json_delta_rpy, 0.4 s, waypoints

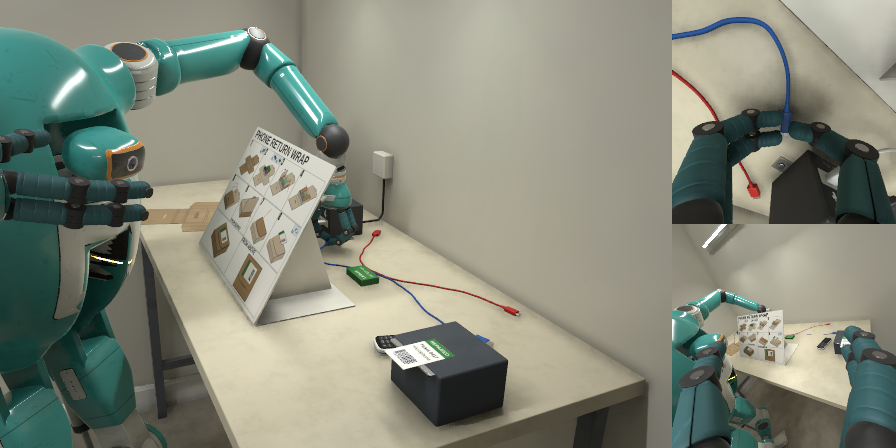R 364 -309 361, 26 96 -9, 92 -28 -27, 126, tips 0 -75 146, 12 74 147, -12 74 147. L 369 460 14, -1 3 -100, -97 25 1, 5, tips 0 13 130, 12 -9 131, -12 -9 131. Base. Camera 753 -762 497, -28 90 -32, 95 30 1

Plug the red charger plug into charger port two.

{"right": {"position": {"x": 0.1, "y": 0.1, "z": 0.0}}, "left": {"position": {"x": -4.9, "y": -2.7, "z": -9.9}, "rotation": {"roll": 0.0, "pitch": 0.0, "yaw": 2.0}, "grip": 0.00, "thumb": {"thumb_x": 0.0, "thumb_y": -5.9, "thumb_z": -3.3}, "index": {"index_x": 0.0, "index_y": 4.8, "index_z": -2.4}, "middle": {"middle_x": 0.0, "middle_y": 4.8, "middle_z": -2.4}}, "base": {"forward": -0.1, "left": 0.1, "turn_left": 0.0}}
